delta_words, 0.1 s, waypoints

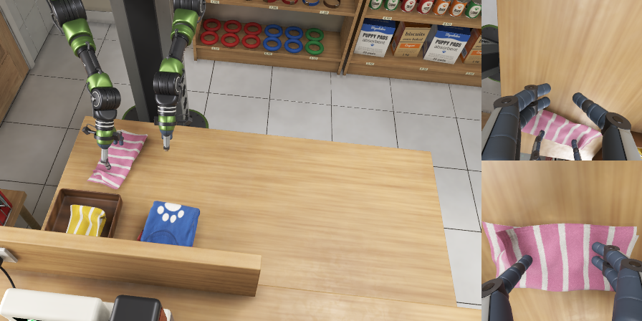R -416 1328 909, 1 100 2, 17 -2 98, 91, tips 0 -54 145, 12 54 147, -12 54 147. L -219 1277 930, -10 99 -1, 7 0 -100, 33, tips 0 25 146, 12 -25 147, -12 -25 147. Base. Camera 1356, 3 83 56, 100 -4 0

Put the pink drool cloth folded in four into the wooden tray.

R up 8 tipaway 0 close 7t500504500i500498500m500497500 L left 2 down 1 near 1 ccw 1 close 1t500499500i500500500m500500500 B500501500
